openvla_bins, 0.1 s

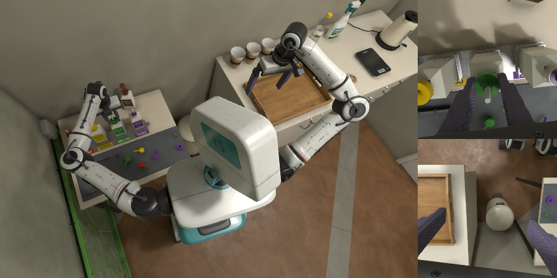R 221 -204 890, -12 39 92, -95 23 -22, 128. L -491 -97 1145, -12 39 92, 89 -38 27, 35. Base. Camera 1231, 12 -39 -91

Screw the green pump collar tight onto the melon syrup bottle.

128 128 128 128 128 128 255 128 128 128 128 128 128 58 128 128 128
